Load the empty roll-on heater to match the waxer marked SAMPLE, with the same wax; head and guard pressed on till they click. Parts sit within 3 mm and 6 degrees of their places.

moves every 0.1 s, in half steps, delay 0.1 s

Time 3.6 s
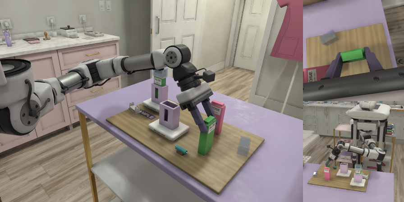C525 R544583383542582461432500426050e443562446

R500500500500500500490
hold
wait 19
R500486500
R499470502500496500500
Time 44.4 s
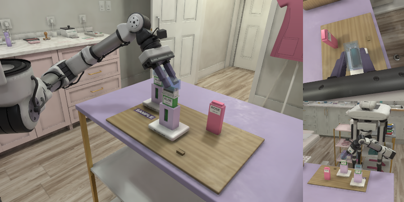C525 R517562411547576454429501429031e414565449

R500522500506498506500
R500522500
R499520502
R499518502
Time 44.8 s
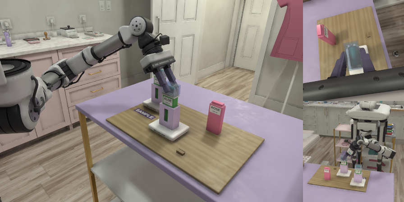C525 R517566411544579457430500428031e414564449

R500520500
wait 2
R502510501
R502502501
R500500500
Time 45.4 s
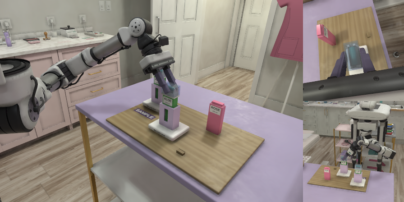C525 R517566411545578457430500428031e414565449

hold
hold
hold
R502500501502502501511
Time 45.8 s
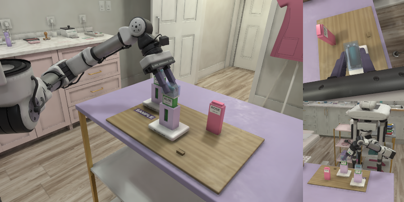C525 R517566411544579457430500428031e414564449

hold
R500500500
hold
R500496500500498500515
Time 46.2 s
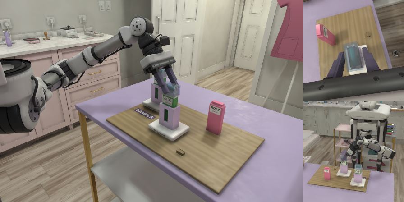C525 R517566411544579457429500429042e415564449

R500486500
R497470501
R484444499
R466424497
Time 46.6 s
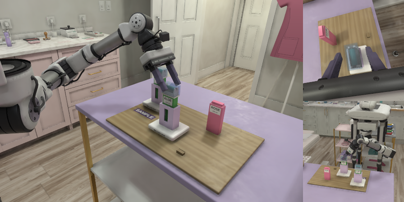C525 R517562411544579457430500429057e415562450

R447420494
R438428493
R448448495
R467468496
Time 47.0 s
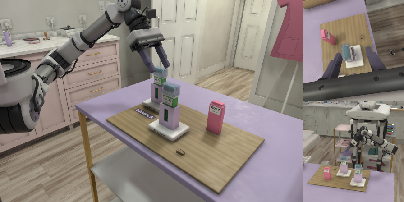C525 R506546411544579458430501428057e410554449

R485486497
hold
hold
hold
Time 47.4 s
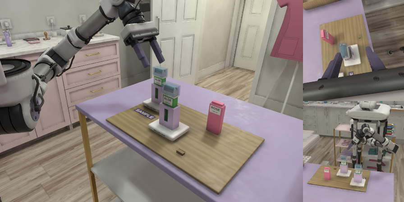C525 R503544410544579458430501428057e407552449

hold
hold
hold
hold
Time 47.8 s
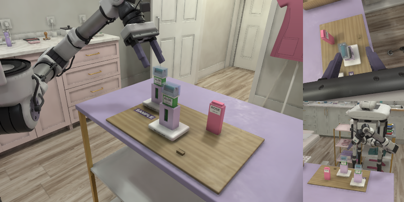C525 R503544410544579458430500428057e407552449

hold
hold
hold
hold
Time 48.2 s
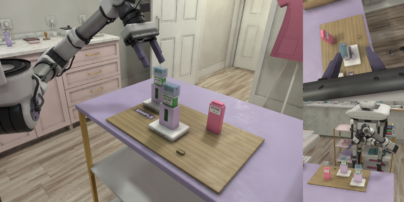C525 R503544410544579458430500428057e407552449

done
